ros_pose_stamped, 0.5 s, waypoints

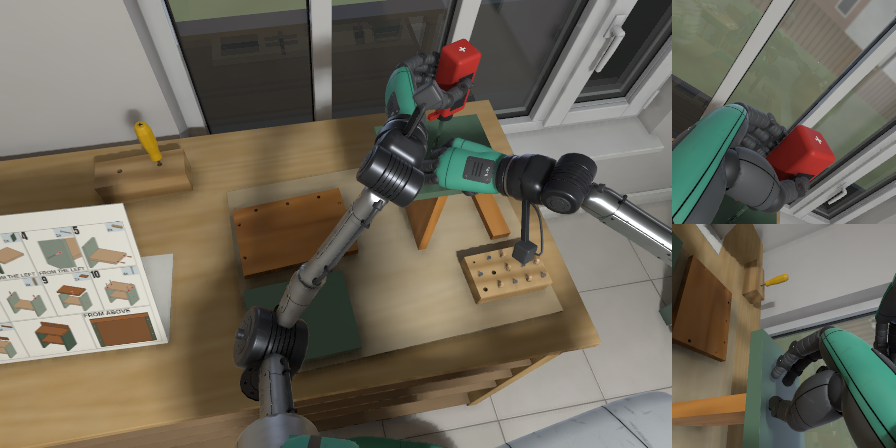R 554 59 248, 54 20 -82, 2 97 25, 17, tips 13 30 124, 24 62 125, 6 62 125, -10 40 66, -21 39 59. L 615 72 411, 63 -74 -23, -77 -64 -6, 36, tips 21 -21 125, 22 -72 125, 4 -72 125, -12 -72 121, -28 -67 109. Base. Camera 82 187 880, 50 4 -87, 10 -99 1
right_pose: {position: {x: 0.5536, y: 0.0590, z: 0.2478}, orientation: {x: 0.047, y: 0.952, z: 0.120, w: 0.278}}
right_gripper: {position: 0.0168}
right_thumb: {thumb_x: 0.0130, thumb_y: 0.0302, thumb_z: 0.1241}
right_index: {index_x: 0.0238, index_y: 0.0621, index_z: 0.1250}
right_middle: {middle_x: 0.0062, middle_y: 0.0620, middle_z: 0.1253}
right_ring: {ring_x: -0.0096, ring_y: 0.0403, ring_z: 0.0663}
right_little: {little_x: -0.0213, little_y: 0.0388, little_z: 0.0594}
left_pose: {position: {x: 0.6150, y: 0.0717, z: 0.4111}, orientation: {x: 0.701, y: -0.348, z: 0.572, w: 0.245}}
left_gripper: {position: 0.0357}
left_thumb: {thumb_x: 0.0214, thumb_y: -0.0213, thumb_z: 0.1247}
left_index: {index_x: 0.0222, index_y: -0.0721, index_z: 0.1252}
left_middle: {middle_x: 0.0043, middle_y: -0.0720, middle_z: 0.1245}
left_ring: {ring_x: -0.0124, ring_y: -0.0719, ring_z: 0.1211}
left_little: {little_x: -0.0280, little_y: -0.0675, little_z: 0.1089}
base: {forward: 0.0000, left: 0.0000, turn_left: 0.000}

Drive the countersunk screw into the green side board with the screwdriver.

right_pose: {position: {x: 0.5557, y: 0.0590, z: 0.2389}, orientation: {x: 0.050, y: 0.954, z: 0.119, w: 0.270}}
right_gripper: {position: 0.0220}
right_thumb: {thumb_x: 0.0231, thumb_y: 0.0258, thumb_z: 0.1252}
right_middle: {middle_x: 0.0064, middle_y: 0.0625, middle_z: 0.1259}
right_ring: {ring_x: -0.0096, ring_y: 0.0403, ring_z: 0.0664}
right_little: {little_x: -0.0211, little_y: 0.0389, little_z: 0.0593}
left_pose: {position: {x: 0.6191, y: 0.0695, z: 0.3974}, orientation: {x: 0.707, y: -0.350, z: 0.560, w: 0.252}}
left_gripper: {position: 0.0211}
left_thumb: {thumb_x: 0.0194, thumb_y: -0.0588, thumb_z: 0.1098}
left_index: {index_x: 0.0209, index_y: -0.0508, index_z: 0.1192}
left_middle: {middle_x: 0.0051, middle_y: -0.0614, middle_z: 0.1217}
left_ring: {ring_x: -0.0117, ring_y: -0.0677, ring_z: 0.1205}
left_little: {little_x: -0.0275, little_y: -0.0677, little_z: 0.1089}
base: {forward: -0.0001, left: 0.0001, turn_left: 0.000}
